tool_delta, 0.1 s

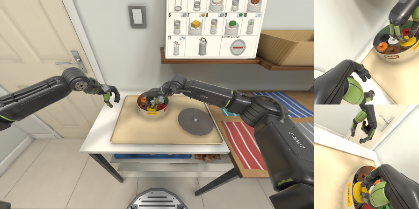R -30 418 434, -10 99 7, -84 -12 53, 9, tips 15 32 125, 24 56 125, 6 56 126, -10 43 56, -22 41 51. L -235 385 421, -1 100 -1, -34 -1 -94, 29, tips 15 -25 124, 24 -69 125, 7 -69 125, -10 -41 65, -21 -39 59. Base. Head 0 43. Camera 1282, 0 68 73, 100 0 0

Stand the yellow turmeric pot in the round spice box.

R500500502500500500491t500514496i499495498m499491496r500500500l500500500 L500500500500500500501t500500500i500501500m500500500r500500500l500500500 B500500500
